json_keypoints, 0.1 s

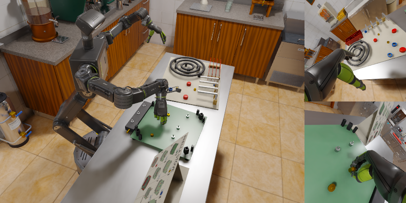R 494 -311 949, 1 1 -100, 3 -100 -1, 6, tips 15 34 124, 26 57 126, 6 52 124, -10 43 56, -22 42 51. L 437 274 1169, 0 0 -100, -100 0 0, 96, tips 15 12 123, 21 -106 124, 4 -106 125, -13 -107 122, -28 -104 102. Base. Camera 426 -1293 1948, 0 76 -65, 100 3 3
{"right": {"points": [493.0, -312.2, 1069.3, 493.3, -298.3, 949.4, 494.1, -324.2, 949.2], "thumb": [15.1, 33.6, 123.8], "index": [25.9, 57.1, 126.2], "middle": [6.2, 52.0, 123.9], "ring": [-10.4, 42.7, 56.0], "little": [-21.8, 41.5, 50.6]}, "left": {"points": [436.1, 274.2, 1289.2, 378.6, 274.4, 1168.9, 494.6, 274.4, 1169.4], "thumb": [15.0, 12.0, 123.1], "index": [21.1, -105.6, 124.2], "middle": [4.0, -106.2, 125.3], "ring": [-12.6, -106.9, 121.5], "little": [-28.1, -104.4, 102.2]}, "base": [0.0, 0.0, 0.000]}

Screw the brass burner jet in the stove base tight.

{"right": {"points": [495.0, -308.5, 1069.3, 498.4, -299.2, 949.3, 490.2, -317.4, 949.3], "thumb": [21.5, 49.7, 118.4], "index": [20.3, 40.1, 119.3], "middle": [5.5, 46.8, 121.7], "ring": [-10.6, 43.0, 56.0], "little": [-21.0, 40.7, 51.3]}, "left": {"points": [436.8, 275.1, 1288.2, 379.1, 275.3, 1168.1, 495.1, 275.3, 1168.4]}, "base": [0.2, -0.1, 0.000]}
